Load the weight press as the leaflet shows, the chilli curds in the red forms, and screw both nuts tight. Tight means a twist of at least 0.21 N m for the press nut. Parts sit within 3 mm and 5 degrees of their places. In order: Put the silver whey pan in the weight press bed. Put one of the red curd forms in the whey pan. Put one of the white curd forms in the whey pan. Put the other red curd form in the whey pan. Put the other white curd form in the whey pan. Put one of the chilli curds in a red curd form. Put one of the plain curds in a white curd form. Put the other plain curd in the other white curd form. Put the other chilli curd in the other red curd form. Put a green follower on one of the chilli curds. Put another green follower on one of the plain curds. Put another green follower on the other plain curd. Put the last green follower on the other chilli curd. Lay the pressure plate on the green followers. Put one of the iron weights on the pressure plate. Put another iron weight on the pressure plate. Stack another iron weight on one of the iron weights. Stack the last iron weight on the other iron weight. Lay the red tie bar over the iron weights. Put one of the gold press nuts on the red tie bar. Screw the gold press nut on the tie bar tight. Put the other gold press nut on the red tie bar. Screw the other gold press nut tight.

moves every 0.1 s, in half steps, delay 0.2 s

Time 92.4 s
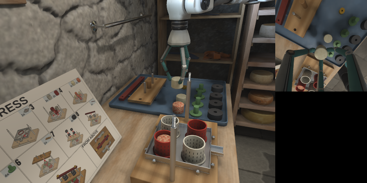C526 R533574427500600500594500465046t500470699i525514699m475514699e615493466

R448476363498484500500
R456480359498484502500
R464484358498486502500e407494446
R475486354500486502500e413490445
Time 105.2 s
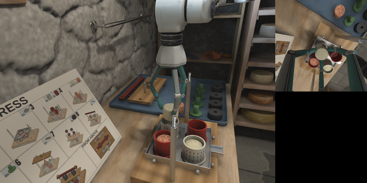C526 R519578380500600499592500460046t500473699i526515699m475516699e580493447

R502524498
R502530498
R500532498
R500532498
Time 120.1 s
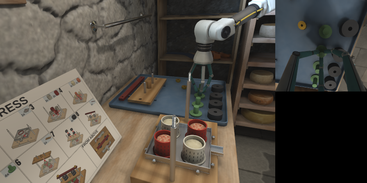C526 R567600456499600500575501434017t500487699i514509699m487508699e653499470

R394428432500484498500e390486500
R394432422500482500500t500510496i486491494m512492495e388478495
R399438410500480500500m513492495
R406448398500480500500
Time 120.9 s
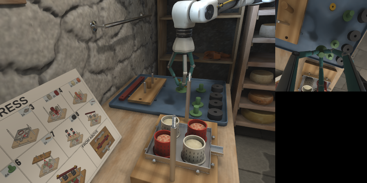C526 R537581431500600500586500449017t500486699i514508699m488508699e618495467

R444480360500478500500e394490456
R448482359500478500500e395490450
R452486359498478500500t500512496i483490493m516491494e397494444
R456490357498480500500t500513496i483489493
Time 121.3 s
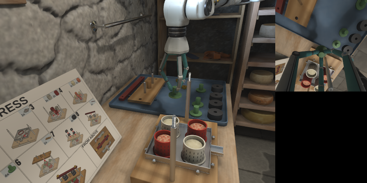C526 R527577410500600501592500460017t500487699i514508699m488508699e600493460

R456492357498480502500
R456492355500482502500
R458494357500482502500
R460496359500484500500e409500412
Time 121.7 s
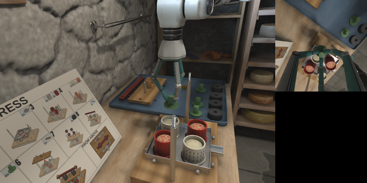C526 R520576388500600500596500471016t500487699i514508699m488508699e583493449

R463498376500488500500e423500419
R470498398500492500500e440500432
R480502431e463504456
R490502461
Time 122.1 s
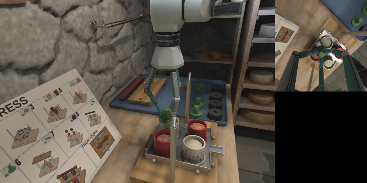C526 R513576366500600500598500479016t500487699i514508699m488508699e569493435

R497504484
R500504494
R502504498
hold
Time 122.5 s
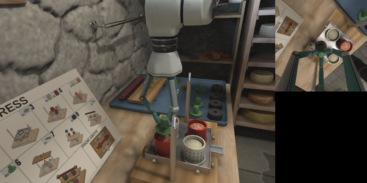C526 R511577360500600500598500480016t500487699i514508699m488508699e567493432

hold
hold
R500502496
R500506496
R500514496
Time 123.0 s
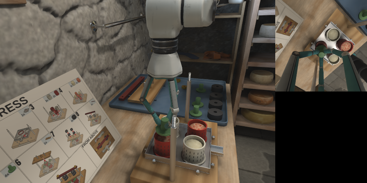C526 R511577360500600500598500480016t500487699i514508699m488508699e567494432

R500520498
R502526498
R502528498t500512496i482490493m517492493
R502528498
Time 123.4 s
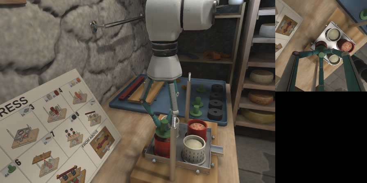C526 R511580360500600500598500480016t500487699i514508699m488508699e566495432

R500526498
hold
hold
R502502496
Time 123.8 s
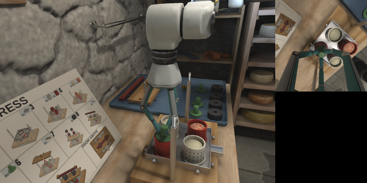C526 R511584360500600500598500480017t500487699i514509699m488508699e566498432

hold
hold
hold
R502498498t500509497i487492495m512493495
R500496498t500503499i495497498m504498498
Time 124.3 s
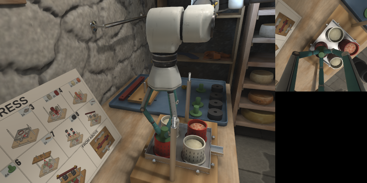C526 R511585360500600500598500480017t500486699i514508699m488508699e566498431

Rt500499500i500501500m499500500
R500490498t500499500i501501500m499501500
R502476498t500498500i502501500m499501500
R504458502t500498500i502501500m499501500
R510446533500504500500t500495500i504502500m496502500
R518444569500508500500t500495500i503501500m496502500e545466553
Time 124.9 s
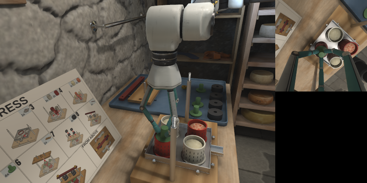C526 R511582360500600500598500480022t500484699i516510699m486509699e567497432

R528458606500514500500t500496500m496501500e568474576
R534472630500516500500e587480589
R540488641500518500500t500499500e593492588
R542494645500520500500
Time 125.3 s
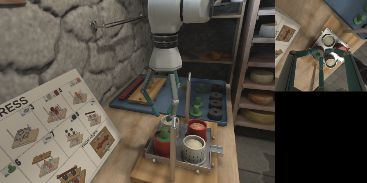C526 R514575374500600500597500474031t500478699i519511699m481511699e575492442

R550502641500520498500
R556506638502522498500
R564512634502522498500
R570514632502524500500e620508563
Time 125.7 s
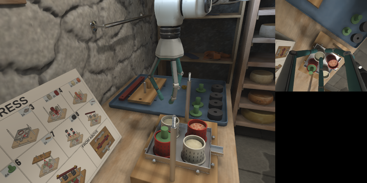C526 R521575397500600499593500464031t500478699i519511699m481511699e592492455

R577518629500524500500e627506558
R581518627500524500500e629508550
R583520623500524500500e630508542
R587524621502524498500
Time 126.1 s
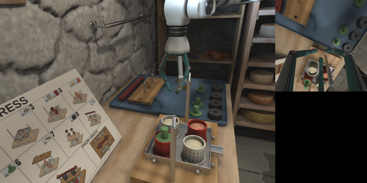C526 R533578418500600499588500452031t500478699i519511699m481511699e611494465

R591526618502524498500
R593526616502522500500
R595526614502522500500
R598528612500522500500
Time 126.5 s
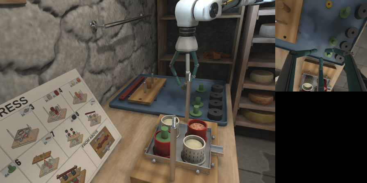C526 R546583438500600500580500441031t500478699i519511699m481511699e632495470

R596528612500520500500
R596530612500520500500
R594530610502518500500
R590530605502516500500
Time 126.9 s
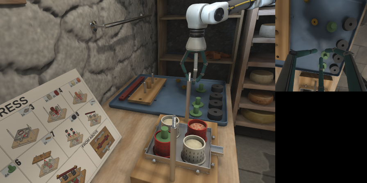C526 R562588456500600499573500432031t500478699i519511699m481511699e651497471

R577530589502512498500
R558526568
R536520538
R517512517
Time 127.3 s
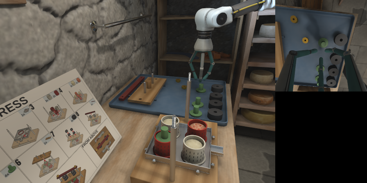C526 R574593472500600500568500426031t500478699i519511699m481511699e663497469

hold
hold
hold
hold
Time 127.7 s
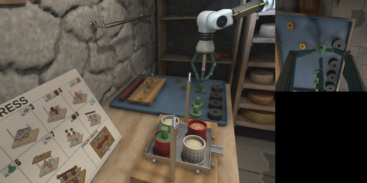C526 R576595475500600500567500426031t500478699i519511699m481511699e665497469

R502508498
R502520498
R502534500
R500540498500500502500
R500540498
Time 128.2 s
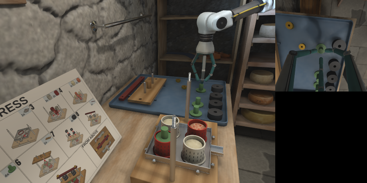C526 R576597475500600500567500426031t500478699i519511699m481511699e664497469

R502534498t500502500i498499500m502499500
R500522498t500504500i496498500m503498500
R500512498m503498500
Rt500504500i496498500m503498500
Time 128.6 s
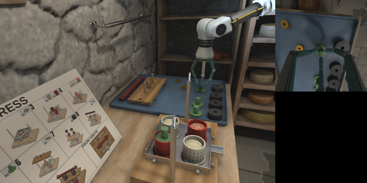C526 R576604475500600500567500426028t500480699i517510699m483510699e663498469

Rt500504500i496498500m503498500
Rt500504500i496498500m503498500
Rt500499500i501500500m503498500
Rt500502499i497498499m503499499
Rt500507498i490494497m509495497
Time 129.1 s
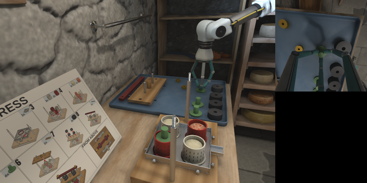C526 R576604475500600500567500426020t500484699i514509700m486508699e663499469

R500488496t500511497i487492495m511494496
R498472494
R485454477500498500500t500509497
R461444450500492500500
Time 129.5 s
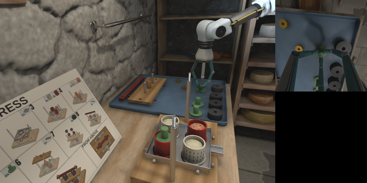C526 R576604475500600500567500426017t500485699i513508699m487508699e663498469

R438438424500486500500
R419438405500482500500e431494512
R412436397500480500500e415488511
R412436391500478498500e407484509
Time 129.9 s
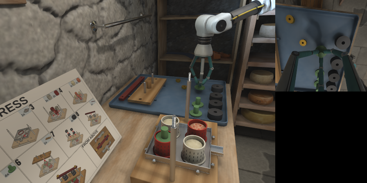C526 R570596467499600500571500429017t500485699i513508699m487508699e657498470

R412436391500476498500
R410438391500474500500
R410440391500472500500
R410442389500472500500
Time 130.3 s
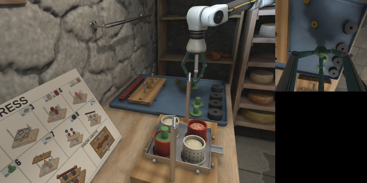C526 R556586451500600500579500438017t500485699i513508699m487508699e641496471

R413442387500472500500
R415444385500472500500e385478477
R419446381500470500500e387474471
R423450377500470502500e390474465
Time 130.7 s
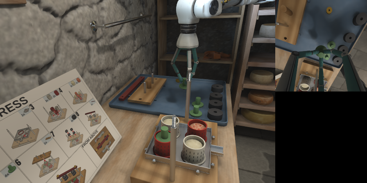C526 R541577433500600500587500451017t500485699i513508699m487508699e622493468

R430454370498470502500t500508498m510493496e388480457
R438462364498472502500e391482451
R448468359500472500500
R460476355500472500500
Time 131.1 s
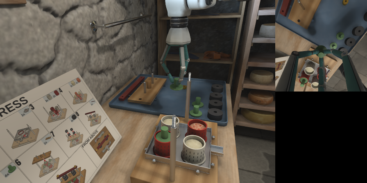C526 R529570414500600500594500466017t500485699i512508699m487507699e604489462

R479488350500472500500
R497502350500474500500e419500445
R515516351500474502500e423504443
R527526353498476502500
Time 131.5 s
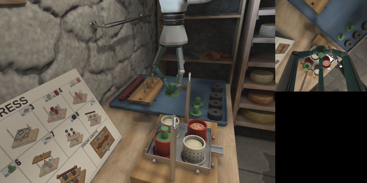C526 R523567391500600500598500481017t500485699i512508699m487507699e587488452

R537534356498478500500
R538534362498480500500
R537532376500484500500
R532528400t500509497i490492496m511494496
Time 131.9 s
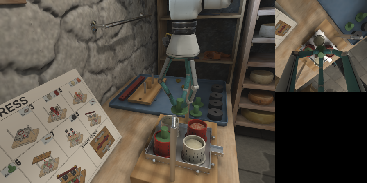C526 R526571368500600500600500494017t500485699i512508699m487507699e576490442

R522520431500494500500
R512516463
R507512484
R504512494
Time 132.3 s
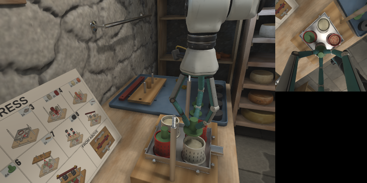C526 R531575353500600500600500500017t500485699i513508699m487507699e569492435

hold
hold
hold
hold
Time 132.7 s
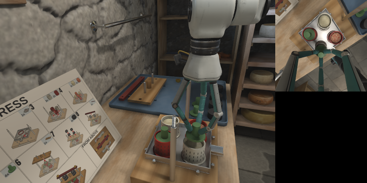C526 R531577352500600500600500501017t500485699i513508699m487507699e569494435

R500502498
R498506500
R500514500
R500520498
R502526498
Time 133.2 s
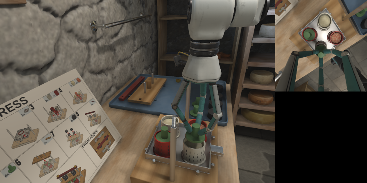C526 R531579352500600500600500501017t500485699i513508699m487507699e569494435

R500528496
R500528498
R502526496
R502518494
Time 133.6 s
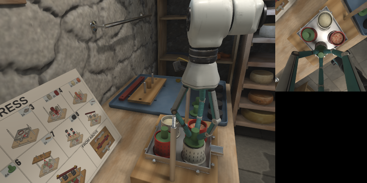C526 R531583352500600500600500501017t500485699i513508699m487507699e568497434

R504508492
R502502492
hold
hold
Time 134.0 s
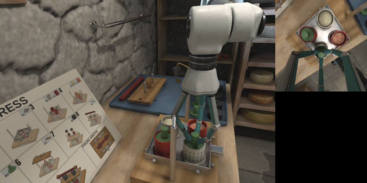C526 R531585351500600500600500501017t500485699i513508699m487507699e568499434

Rt500510497i487492495m511492495
Rt500511496i486491494m513491494
Rt500513496i484490494m515490494
Rt500506498i492495497m507495497
R502498496t500500501i500500501m500500501
R502496496t500499500i501501500m499501500
R502494496t500498500i501501500m498501500
R502486498t500498499i501501499
R502470498t500498500i502501500m498501500
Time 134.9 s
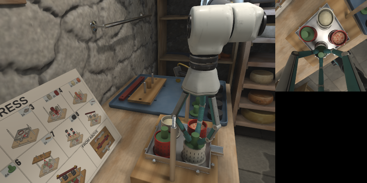C526 R531585351500600500600500501020t500483699i515508700m486508699e568498434

R504446504500502500500t500496500i504502500m496502500
R507420514500504500500m496502500
R514400535500510500500
R523392555500514500500i501501500
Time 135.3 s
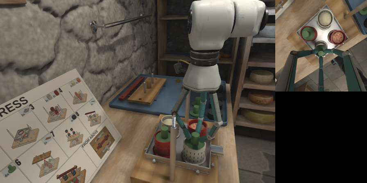C526 R532580352500600500600500500027t500479699i517510699m483510699e569495435

R532392576500520500500m499501500e566436564
R539400588500522498500e582442571
R542408599502524498500e592450574
R546418605502524498500e602460574
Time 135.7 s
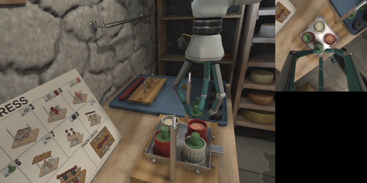C526 R535564361499600500600501492031t500478699i519511699m481511699e578485444

R545430613502526498500e612472575
R547448619500528500500e620486571
R549472623500528498500e626502570
R549496625500528500500
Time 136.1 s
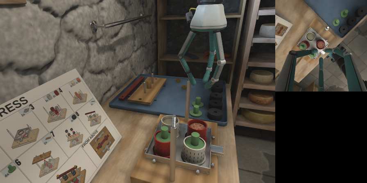C526 R542551378500600500598500478031t500478699i519511699m481511699e595480456

R547520625502528498500
R545542623502528498500
R541560617502528498500
R538574610502528500500
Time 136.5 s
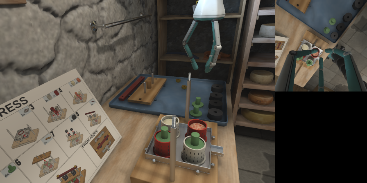C526 R549551399500600499593500463031t500478699i519511699m481511699e615484466

R536582604502528500500
R534590600502526500500
R532596596502526500500e589534511
R531600590502524500500
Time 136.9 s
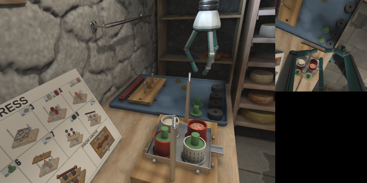C526 R555563417500600500586500449032t500478699i519511699m481511699e631492470

R529604582502524500500
R526608570502520502500
R519604553502516502500
R512588535502510502500
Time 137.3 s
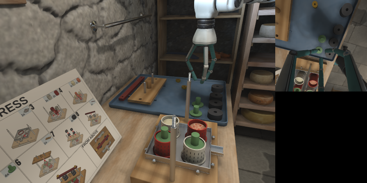C526 R559579432501600500579499438032t500478699i519511699m481511699e642496471

R507564516
R504538506
R502518500500502500500
hold
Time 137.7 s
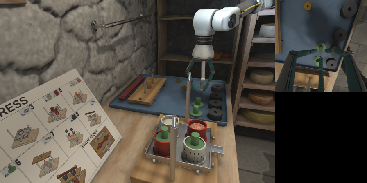C526 R561593438500600500575500434032t500478699i519511699m481511699e644500471

hold
hold
hold
R500506496
